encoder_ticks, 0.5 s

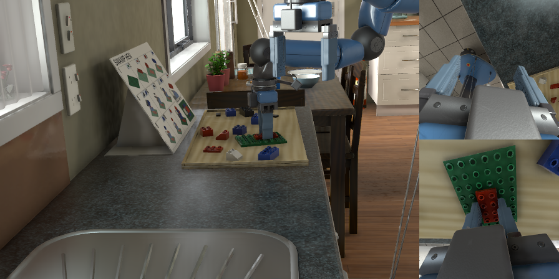R joints 6 10 88 0 -97 11, 492 -259 930, 0 0 -100, -29 -96 0, 31. L joints 1 50 64 0 -115 23, 684 224 1176, 0 0 -100, 41 -91 0, 94. Torso joints 837. Base. Camera 1273 1124 1342, -39 -88 -26, -91 42 -6
2117,2156,3045,2048,944,2172,31,2055,2621,2782,2047,741,2314,94,837,0,0,2048

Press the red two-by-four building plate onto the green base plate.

2117,2153,3053,2048,939,2173,41,2055,2622,2781,2047,741,2315,94,837,0,0,2048
